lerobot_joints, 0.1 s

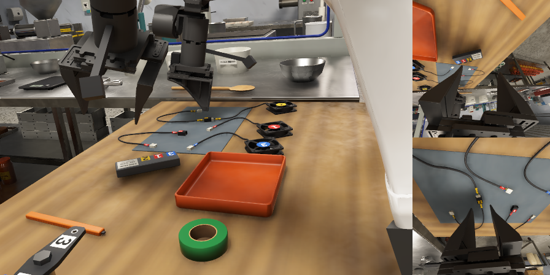R joints 10 39 68 62 88 -10, 497 -223 46, 18 7 -98, -34 94 1, 36. L joints 22 22 77 54 81 -50, 485 135 139, 35 -32 -88, 91 32 25, 75. Camera 147 531 275, 40 -84 -35, -91 -40 -9
{"right_j1.pos": 10.1, "right_j2.pos": 39.3, "right_j3.pos": 67.8, "right_j4.pos": 61.8, "right_j5.pos": 87.7, "right_j6.pos": -9.7, "right_grip.pos": 48, "left_j1.pos": 21.9, "left_j2.pos": 21.8, "left_j3.pos": 76.9, "left_j4.pos": 54.4, "left_j5.pos": 80.7, "left_j6.pos": -50.0, "left_grip.pos": 100}

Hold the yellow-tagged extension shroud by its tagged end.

{"right_j1.pos": 10.1, "right_j2.pos": 39.6, "right_j3.pos": 67.6, "right_j4.pos": 61.7, "right_j5.pos": 87.7, "right_j6.pos": -9.8, "right_grip.pos": 48, "left_j1.pos": 22.0, "left_j2.pos": 21.8, "left_j3.pos": 76.9, "left_j4.pos": 53.5, "left_j5.pos": 80.5, "left_j6.pos": -51.5, "left_grip.pos": 100}
